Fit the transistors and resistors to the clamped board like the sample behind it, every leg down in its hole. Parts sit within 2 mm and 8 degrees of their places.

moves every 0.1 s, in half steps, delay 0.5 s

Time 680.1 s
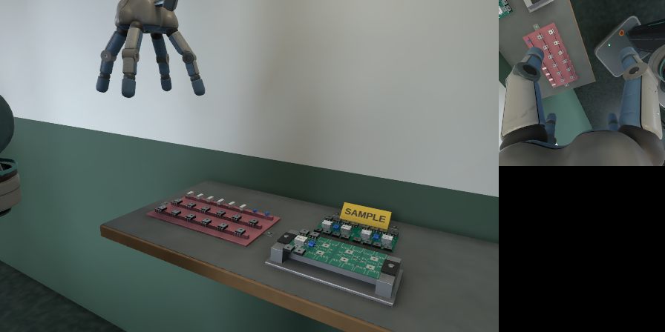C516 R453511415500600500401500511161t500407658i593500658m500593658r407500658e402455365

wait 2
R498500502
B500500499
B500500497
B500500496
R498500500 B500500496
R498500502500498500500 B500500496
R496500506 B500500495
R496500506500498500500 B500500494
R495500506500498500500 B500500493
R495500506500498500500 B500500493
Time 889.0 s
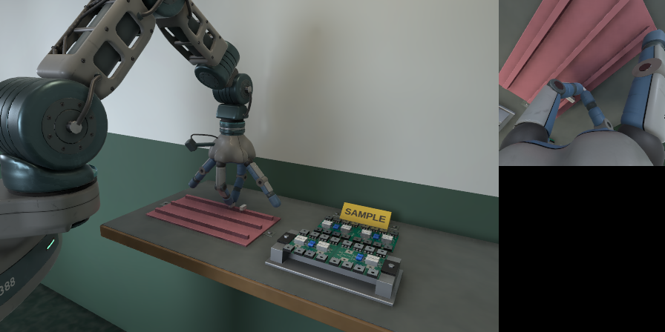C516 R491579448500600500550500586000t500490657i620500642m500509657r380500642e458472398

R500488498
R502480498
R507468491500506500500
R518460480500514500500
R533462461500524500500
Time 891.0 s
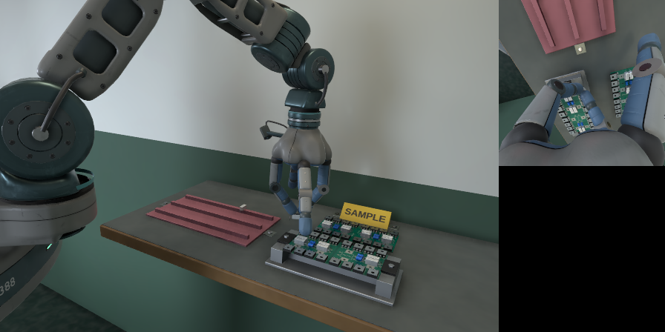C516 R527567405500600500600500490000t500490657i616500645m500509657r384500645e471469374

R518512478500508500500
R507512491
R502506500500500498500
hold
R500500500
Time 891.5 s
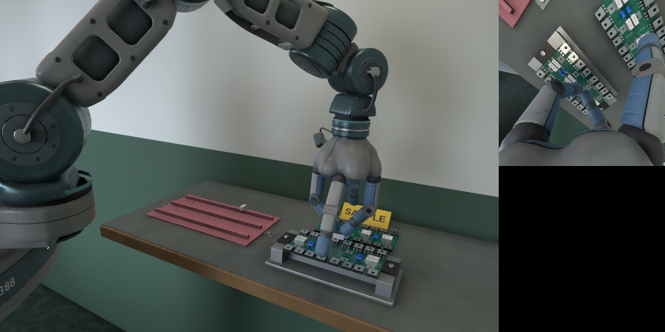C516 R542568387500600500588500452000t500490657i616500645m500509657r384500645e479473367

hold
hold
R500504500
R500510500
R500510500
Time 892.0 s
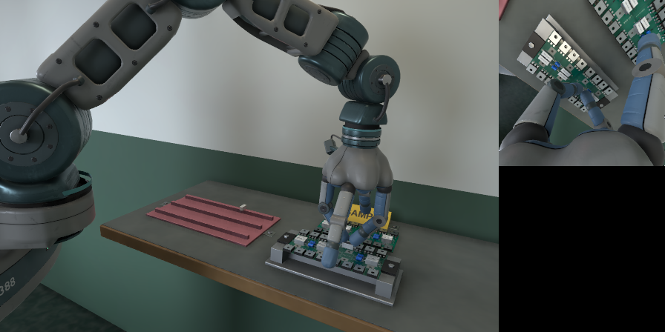C516 R544571384500600500586500449000t500490657i616500645m500509657r384500645e481475365

R500508500
R500506500
R500504500
R500502500
hold
hold
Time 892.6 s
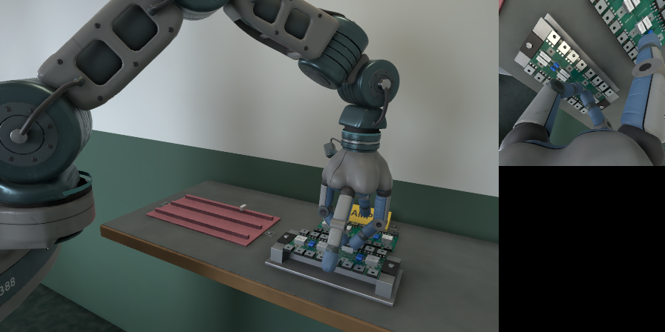C516 R544572384500600500586500449000t500490657i616500645m500509657r384500645e482475366

R500502498
R500504498
Rt500500499i502500498m500500499r498500499
Rt500497500i506500496m500504500r494500496
Rt500494501i507500495m500506500r493500494
Ri506500495m500506501r494500495
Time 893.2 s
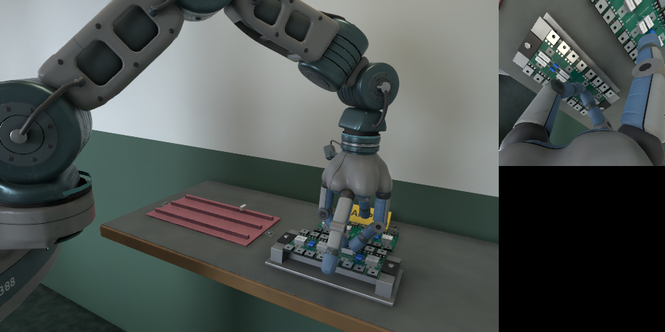C516 R544573384500600500586500449000t500490657i616500645m500509657r384500645e482476366

hold
Rt500499500m500502500
Ri501500499
hold
R500492502
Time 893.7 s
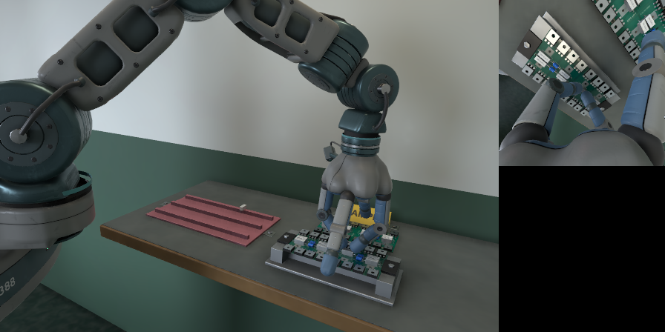C516 R544574384500600500586500449006t500487657i621500641m500512657r379500641e482476366

R498484504
R489476515500496500500
R476476528500488500500t500494500m500506500
R462480547500476500500
R449486564500464502500t500495500
R438492577498448502500m500503500
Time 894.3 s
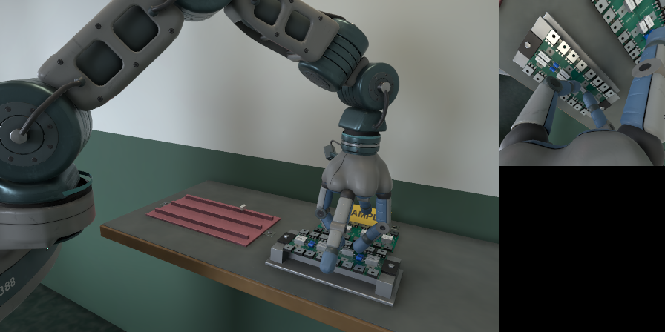C516 R544573384500600500586500449013t500484658i624500638m500516657r376500638e482476366

R433498588500434500500
R429500592500424500500
R429500590500418500500
R427498590500416500500
R427500590500418502500
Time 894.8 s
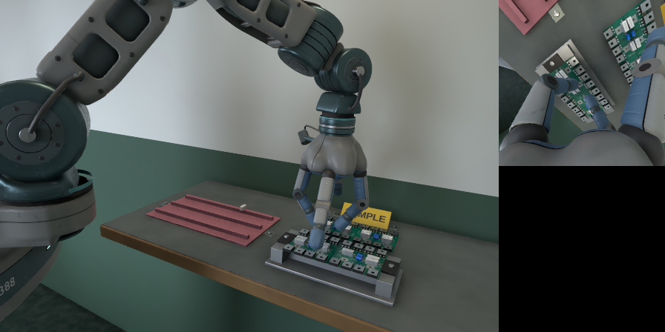C516 R535568396500600500595500468024t500478658i624500638m500521657r376500638e476471369

R429500590500422502500
R433502588500428500500e477508538
R438506579500442500500
R449514564500456500500
R462522549500470500500
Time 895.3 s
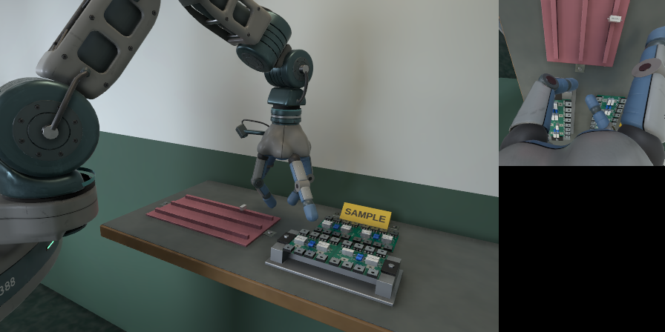C516 R516567420501600500592500540026t500478658i624500638m500523657r376500638e467468380

R474526532500480500500
R487524515502490502500
R496518504
R502510498
R502502498500500500500
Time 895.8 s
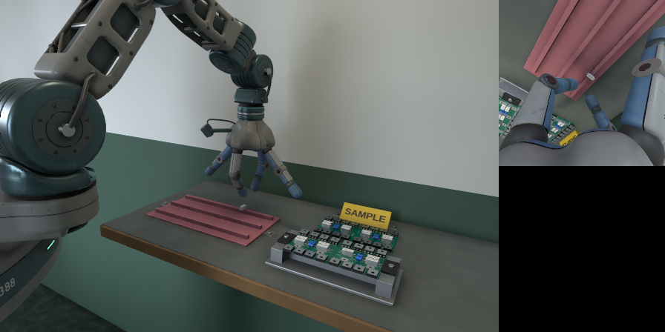C516 R500570441500600499557500582026t500478658i624500638m500523657r376500638e461470390

R500500500
hold
Rt500501500m500499500
R500508500t500502499i499500501m500497499r501500501
R502516498t500505500i500500499m500495500r500500499
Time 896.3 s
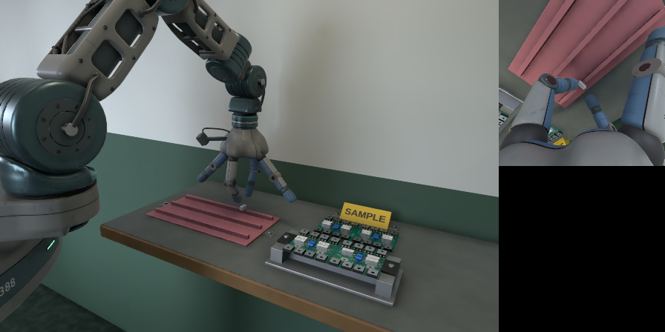C516 R498574444500600500551500586026t500478658i624500638m500523657r376500638e461472394

R502518498t500505500
R500516500i501500499m500496500r499500499
R500512500t500502499i499500501m500497499r501500501
R500508500t500501500i501500500m500499500r499500500
hold
Rt500500501
Rt500505500m500496500
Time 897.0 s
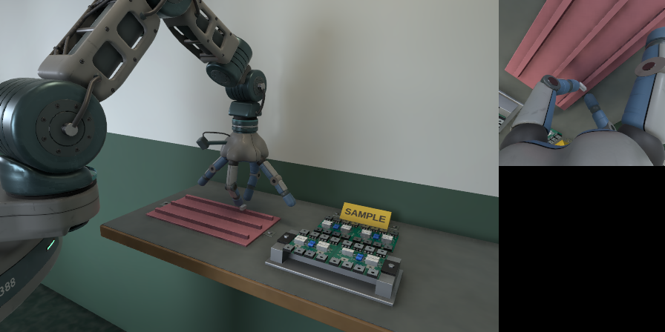C516 R498577444500600500551500586018t500482657i623500638m500519657r377500638e462473395

hold
Rt500506500m500495500
Rt500500499m500495500
Rt500499500m500495500
Rm500495500
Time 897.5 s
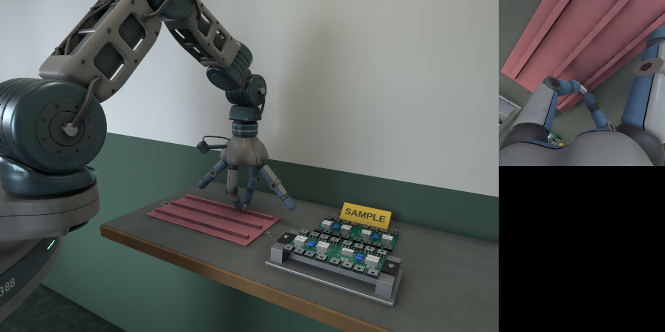C516 R498579444500600500551500586014t500484658i625500638m500517657r375500638e462474396

Rm500496500
Rt500502499i499500501m500497499r501500501
Rt500503499i497500503r503500503
Ri496500503r504500503
Ri497500503r503500503
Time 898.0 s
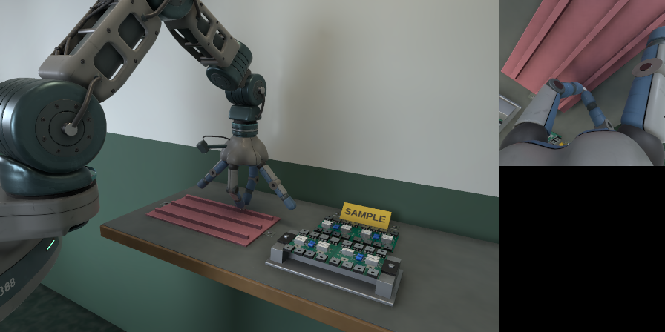C516 R498579444500600500551500586003t500488657i625500638m500510657r375500638e462473396

Ri497500503r503500503
Ri495500504r505500504
Ri498500502r502500502
R500500500
Ri499500501r501500500
R500498500i500500499r499500499
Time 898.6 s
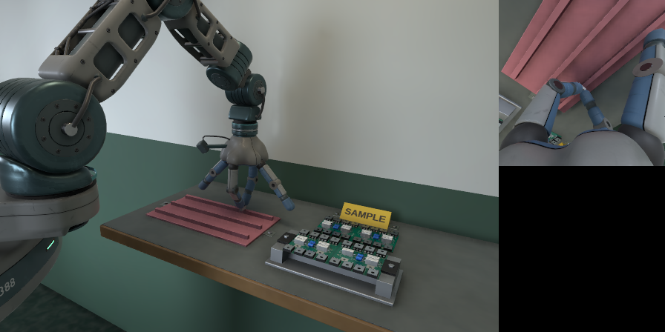C516 R498579444500600500551500586000t500489657i621500641m500508657r379500641e462473396

R500496500i501500499r501500500
R500488500i500500499r502500501
R502478498i498500502
R509466489500506500500
R518460476500514500500
R533462455500528500500i500500499
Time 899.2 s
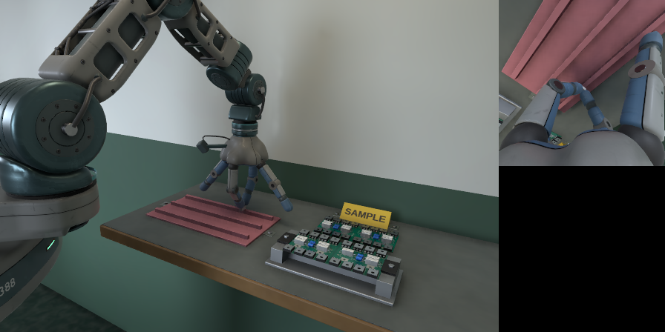C516 R498578444500600500551500586000t500489657i618500644m500508657r383500644e462473395

R545470436500540500500i503500498
R558482419500556500500
R567492410500568500500
R569498406498576500500
R569500406498578500500
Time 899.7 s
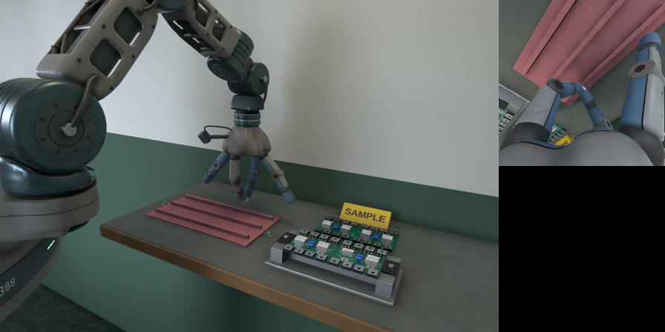C516 R500572441500600500555500583000t500489657i616500645m500508657r385500645e461471392

R569500406500580500500
R569500406500580500500
R569500406500576500500
R565502410500570500500
R560502421500556498500
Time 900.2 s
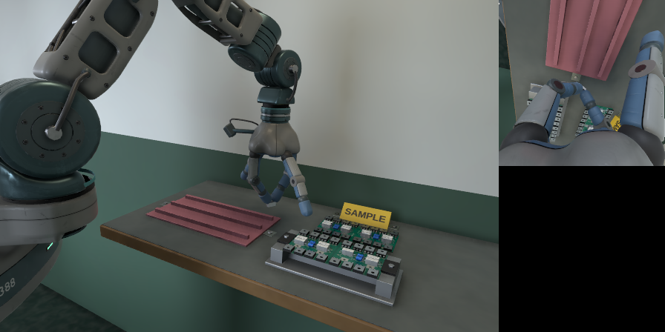C516 R515567420500600500590500543000t500489657i619500643m500508657r385500645e466468380

R551504432500542498500
R540506447500530498500
R531510459500520500500
R518512476498510500500
R507512489
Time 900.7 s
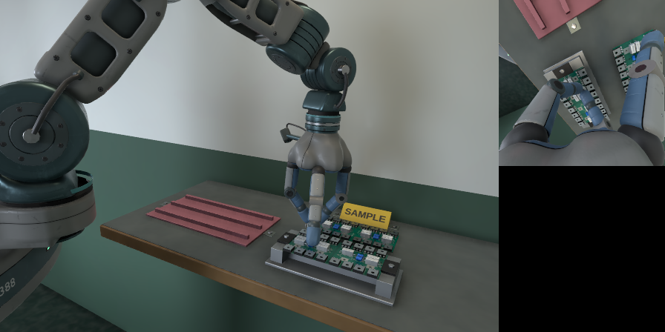C516 R533567395499600500596501473000t500489657i619500643m500508657r385500645e474470369

R502506498500500498500
R500502500
hold
hold
hold
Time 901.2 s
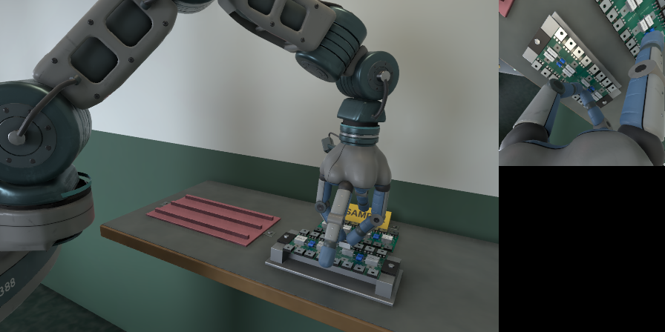C516 R543570382499600500586500449000t500489657i619500643m500508657r385500645e480474364

R500506500
R500510500
R500510500
R500506500
R500506500
hold
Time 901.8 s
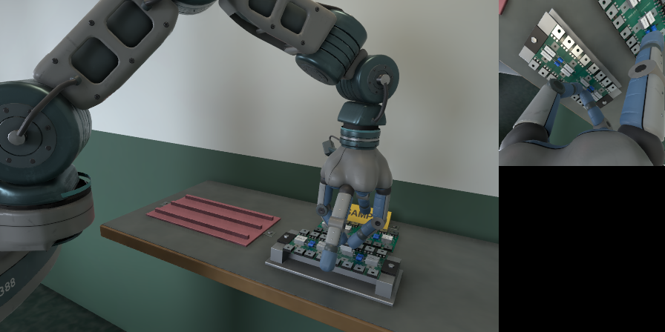C516 R543570382500600500586500449000t500489657i619500643m500508657r385500645e480474364

R500502500
hold
hold
R500502498
R500504498
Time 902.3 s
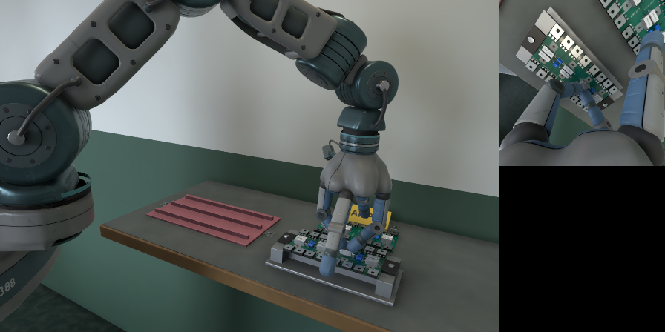C516 R543573382500600500586500449000t500489657i619500643m500508657r385500645e481475364

Rt500500499i502500498m500500499r498500499
Rt500497500i504500497m500505500r495500497
Rt500495500i505500496m500507500r494500495
Rr494500495
Rr496500496
Rm500502500
hold
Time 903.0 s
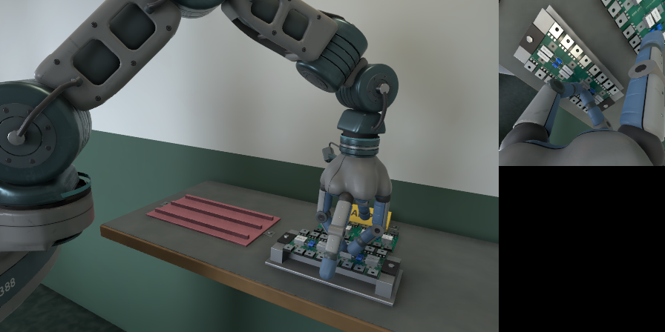C516 R543574381500600500586500449000t500489657i619500642m500508657r384500644e481475364

hold
R500494500
R500486500
R498474500
R498464500t500493500m500507500
R498450498t500481500m500519500
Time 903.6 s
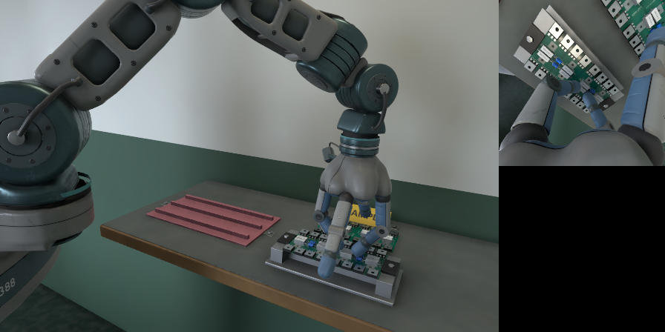C516 R543574381500600500586500449013t500484657i624500638m500516657r376500638e481475364

R496438496t500474500m500528500
R489426491t500479500m500522500
R483424483
R470440472
R459462465
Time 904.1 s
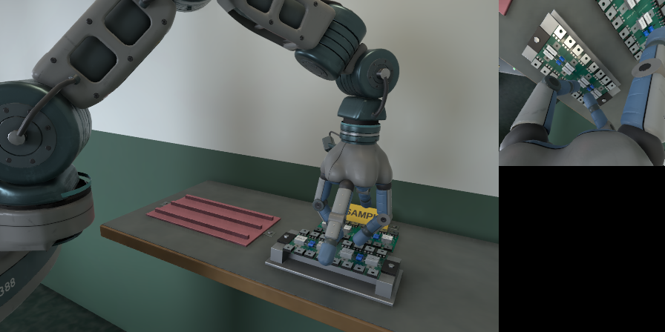C516 R543567381500600500586500449020t500480657i624500638m500519657r376500638e480473364

R459482467500500502500
R466496471
R474500476
R481500484
R489500493
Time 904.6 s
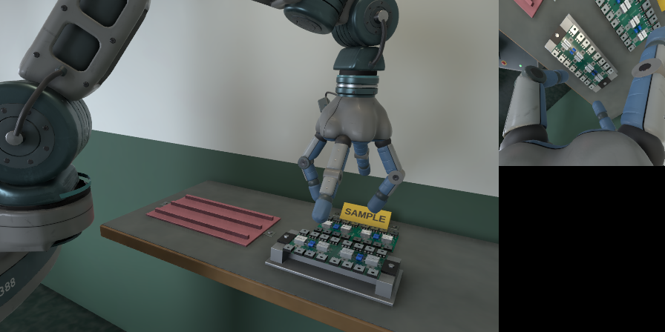C516 R538550377501600500586499449069t500456657i624500638m500544657r376500638e471466360

hold
hold
hold
hold
hold
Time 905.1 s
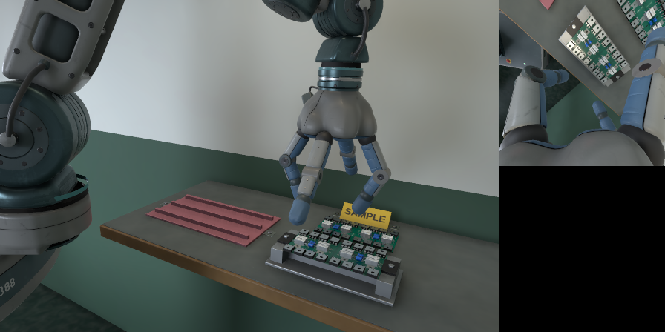C516 R530549371500600500586500449070t500455657i624500638m500544657r376500638e463461355

hold
hold
hold
hold
hold
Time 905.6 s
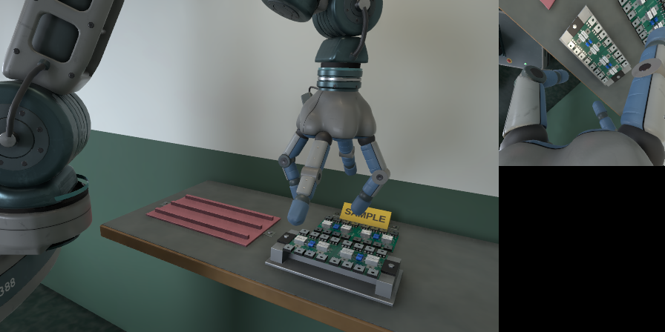C516 R530549371500600500586500449070t500455657i624500638m500544657r376500638e463461355

hold
hold
hold
hold
hold
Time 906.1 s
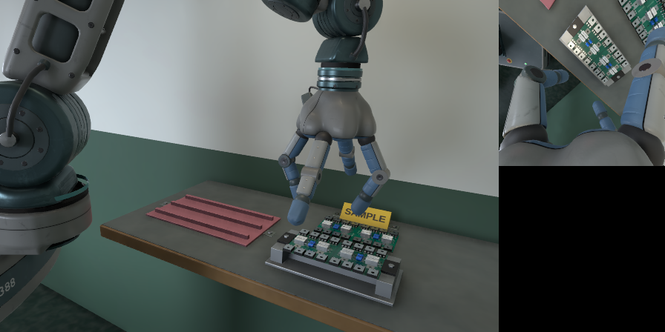C516 R530549371500600500586500449070t500455657i624500638m500544657r376500638e463461355

done
